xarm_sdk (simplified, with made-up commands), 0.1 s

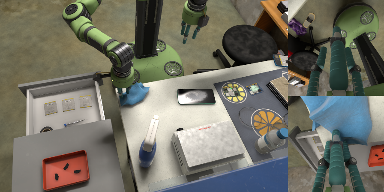R 535 -292 274, -1 0 -100, 93 37 -1, 23. L 399 9 394, 1 0 -100, -18 -98 0, 46. Camera 1010 -369 1051, -48 17 -86, 25 97 5
right.set_servo_cartesian([534.9, -292.1, 273.7, -179.5, -0.1, 112.0])
right.set_gripper_position(191)
left.set_servo_cartesian([398.6, 9.1, 393.8, -179.9, -0.4, -10.1])
left.set_gripper_position(380)

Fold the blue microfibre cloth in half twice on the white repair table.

right.set_servo_cartesian([537.7, -291.6, 271.7, -179.1, 0.2, 112.0])
right.set_gripper_position(124)
left.set_servo_cartesian([399.0, 8.6, 393.5, -179.9, -0.4, -10.1])
